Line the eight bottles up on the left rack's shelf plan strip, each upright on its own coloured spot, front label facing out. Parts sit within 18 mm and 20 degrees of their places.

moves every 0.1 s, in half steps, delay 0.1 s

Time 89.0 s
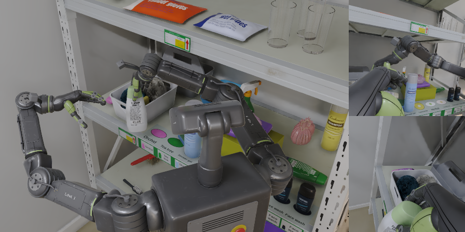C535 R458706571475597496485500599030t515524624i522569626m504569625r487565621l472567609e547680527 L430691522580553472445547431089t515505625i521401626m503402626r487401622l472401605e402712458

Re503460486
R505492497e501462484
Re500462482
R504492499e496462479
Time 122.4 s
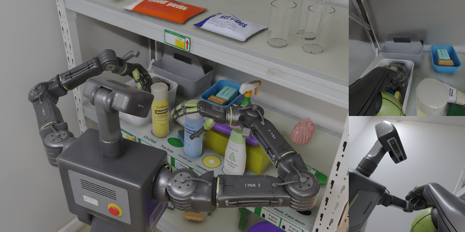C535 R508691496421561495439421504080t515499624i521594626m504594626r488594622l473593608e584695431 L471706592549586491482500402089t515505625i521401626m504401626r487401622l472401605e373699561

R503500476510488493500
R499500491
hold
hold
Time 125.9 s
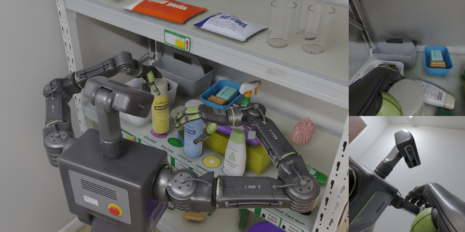C535 R509691492424564494436423495080t515499624i521594626m504594626r488594622l473593608e584695431 L485706589549587491483500401060t515489625i521415625m504412625r487416621l472417609e386697565

hold
L501484487502504499500
L505474472500510500500
L513474448500522500500
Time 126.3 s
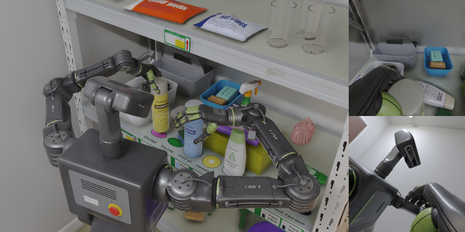C535 R509691492424564494436423495080t515499624i521594626m504594626r488594622l473593608e584695431 L485705589549587491482500402060t515488625i521414625m504412625r487416621l472417609e386696565

L520480426500530500500
L524482411500538500500e511492502
L527476404500542500500e517488503
L527474404500542500500e525492505
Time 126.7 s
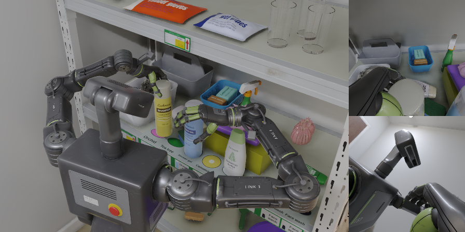C535 R509691492424564494436423494080t515499624i521594626m504594626r488594622l473593608e584695431 L490701572545587480459500409060t515488625i521414625m504412625r487416621l472417609e389694566

L528476403500542500500e531494506
L530476405500542500500e542490505
L532476405498542501500e548490506
L540480410498542501500e557490505
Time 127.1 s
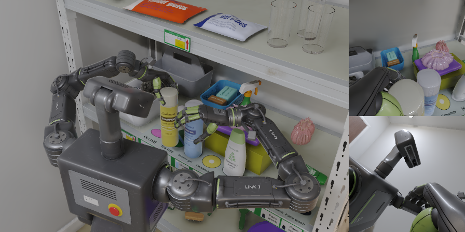C535 R509691492424564494436423495080t515499624i521594626m504594626r488594622l473593608e584695431 L496697550536587467433500426060t515488625i521414625m504412625r487416621l472417609e398692567

L552484416500544500500
L566494426499542498500
L577504438499538498500
L585518461500534500500
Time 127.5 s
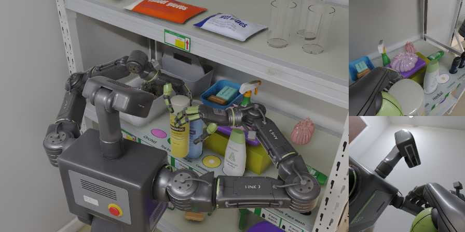C535 R509691492424564494436423495080t515499624i521594626m504594626r488594622l473593608e584695431 L509696533524587456413499451060t515488625i521414625m504412625r487416621l472417609e415692567

L590528487500528500500
L587528518499518498500
L580520542
L564512558
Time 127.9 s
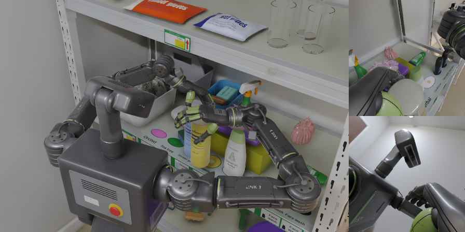C535 R509691492424564494436423495080t515499624i521594626m504594626r488594622l473593608e584695431 L526702530515587453406499467060t515488625i521414625m504412625r487416621l472417609e429696564

L546510561502496499500t503461490i500523497r500504500
L524520542e513510494
L504530517e498516501
L495520503e497510502
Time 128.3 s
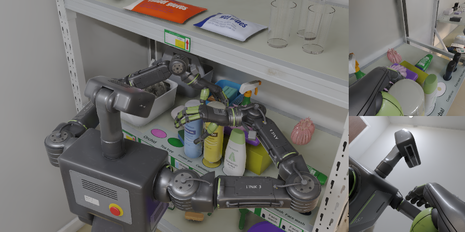C535 R509692492424564494436423495080t515499624i521594626m504594626r488594622l473593608e584695431 L538708542516587453406499466060t514488625i521414625m504412625r487416621l472417609e437699562

L494500499
hold
L496494501500498500500
hold
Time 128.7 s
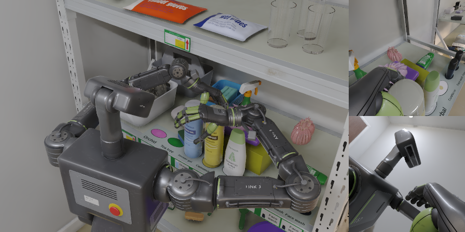C535 R509691492424564494436423494080t515499624i521594626m504594626r488594622l473593608e584695431 L538710542516587453406499466060t515488625i521414625m504412625r487416622l472417609e436699562

hold
hold
hold
L494492499
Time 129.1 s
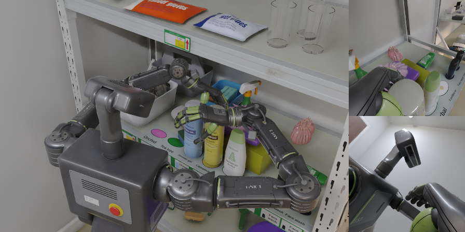C535 R509691492424564494436423495080t515499624i521594626m504594626r488594622l473593608e584695431 L538710542517587453406499465060t515488625i521414625m504412625r487416622l472417609e436699562

L493492500
hold
hold
hold
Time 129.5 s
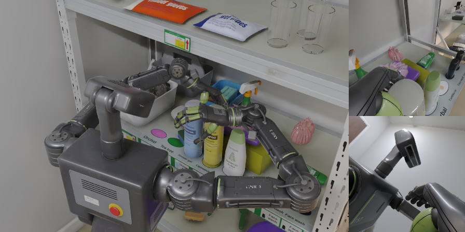C535 R509691492424564494436423495080t515499624i521594626m504594626r488594622l473593608e584695431 L537710542517587453406499465060t515488625i521414625m504412625r487416622l472417609e436699562

hold
L496494501
L492494503499496498500
L488496508499494498500
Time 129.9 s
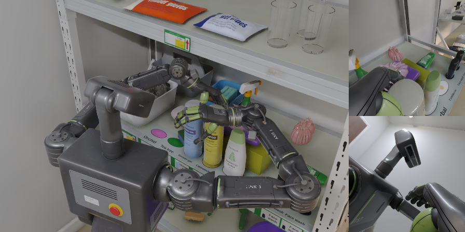C535 R509691492424564494436423495080t515499624i521594626m504594626r488594622l473593608e584695431 L537710542517587453406499465060t515488625i521414625m504412625r487416622l472417609e436699562

L490498507502494499500
L493502505
L496504501
L496506498
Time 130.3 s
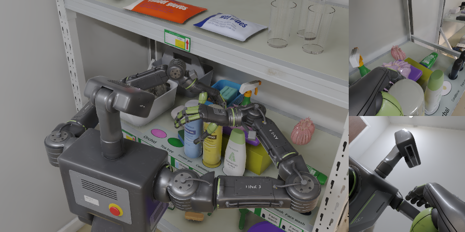C535 R509691492424564494436423495080t515499624i521594626m504594626r488594622l473593608e584695431 L536711544519587454408500462060t515488625i521414625m504412625r487416622l472417609e434700563

L496504498
L497504499
L496494501
L496492501
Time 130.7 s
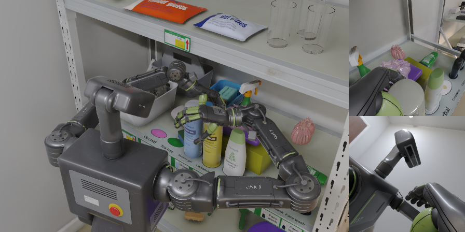C535 R509691492424564494436423494080t515499624i521594626m504594626r488594622l473593608e584695431 L537713544519587454408500462060t515488625i521414625m504412625r487416622l472417609e433701563

hold
hold
hold
hold
